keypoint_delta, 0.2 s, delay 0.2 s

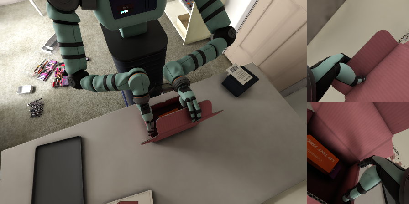R -20 600 164, -1 98 -19, 26 -18 -95, 81, tips 12 -11 103, 17 85 105, 3 90 105. L 132 445 138, 29 44 -85, -14 90 41, 11, tips 13 -27 104, 18 -51 105, 3 -51 105. Base. Camera 1473, 0 91 40, 100 0 0

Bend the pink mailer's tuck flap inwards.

R495498498511498500506505515t500510502i499489502m500495501 L498495505499504501500495497t499502499i499497500m500497500 B500500500
